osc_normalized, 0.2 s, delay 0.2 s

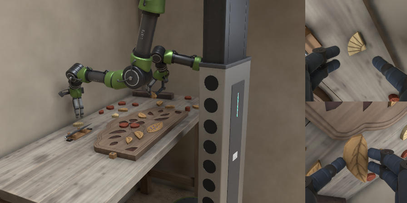R 378 -114 107, 37 18 -91, 32 90 31, 31, tips 0 -24 144, 12 25 146, -12 24 146. L 571 275 61, 0 0 -100, 91 -42 0, 49, tips 0 34 145, 12 -33 146, -12 -32 147. Base. Camera -679 1157 560, 61 -73 -29, -77 -63 -3

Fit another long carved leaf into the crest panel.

[-0.105, 0.085, -0.009, 0.224, 0.084, -0.359, 0.74, 0.000, 0.000, 0.000, 0.000, 0.000, 0.000, 0.000, 0.000, 0.000, 0.000, 0.000, 0.000, 0.000, 0.000, 0.000, 0.23, 0.000, 0.000, 0.000, 0.000, 0.000, 0.000, 0.000, 0.000, 0.000, 0.000, 0.000, 0.000]
